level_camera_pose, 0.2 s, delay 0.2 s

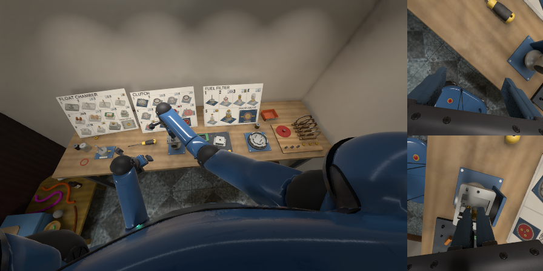R -192 706 456, 0 100 0, -51 0 86, 11. L -325 690 258, -11 93 36, 80 -13 58, 94. Base. Camera 864, 0 84 54, 100 0 0
R452677364500600500449500586011 L419672314489593536580487558094 B500500500

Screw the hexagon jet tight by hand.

R452677364500600500481500598000
